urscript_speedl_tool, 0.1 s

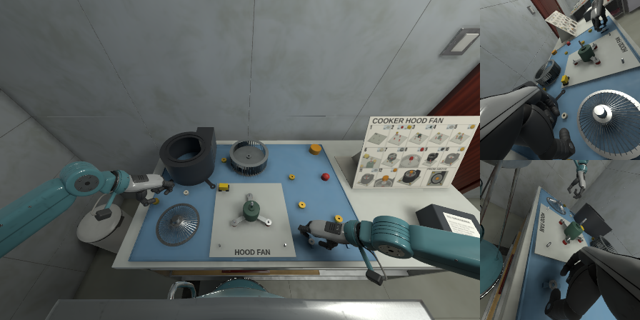R 244 579 153, 0 100 0, -84 0 54, 17, tips 17 24 107, 17 69 108, 6 43 74. L -274 502 267, 0 100 0, -78 0 -63, 16, tips 17 -25 107, 17 -69 108, 6 -44 74. Base. Head 0 49. Camera 1405, 0 75 66, 100 0 0

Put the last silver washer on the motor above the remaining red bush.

speedl(in_tool([-0.004, 0.011, 0.021, 0.00, 0.00, 0.00]), a=5) # right
rq_move(209) # right
set_thumb([0.000, 0.000, 0.000]) # right
set_index([0.000, 0.000, 0.000]) # right
set_middle([0.000, 0.000, 0.000]) # right
speedl(in_tool([0.000, 0.000, 0.000, 0.00, 0.00, 0.00]), a=5) # left
rq_move(212) # left
set_thumb([0.000, 0.000, 0.000]) # left
set_index([0.000, 0.000, 0.000]) # left
set_middle([0.000, 0.000, 0.000]) # left
set_base([0.000, 0.000, 0.00])
set_head([0.00, 0.00])
